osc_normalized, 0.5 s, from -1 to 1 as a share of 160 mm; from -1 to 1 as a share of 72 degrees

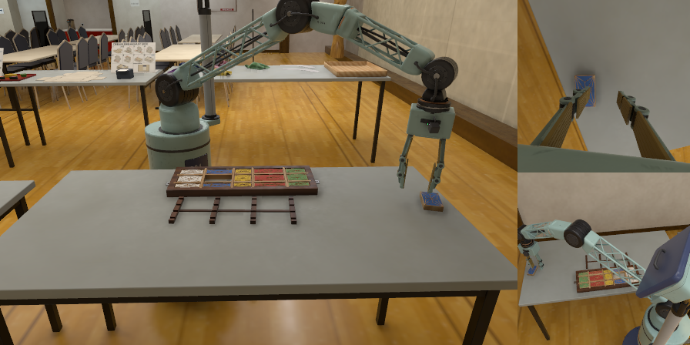R 1026 212 71, -2 -1 -100, -92 -38 2, 70. Base. Camera 1429 -899 585, -65 64 -41, 71 71 0

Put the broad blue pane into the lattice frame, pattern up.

[0.248, 0.145, -0.044, -0.003, 0.003, 0.113, 0.20, 0.000, 0.000, 0.000]
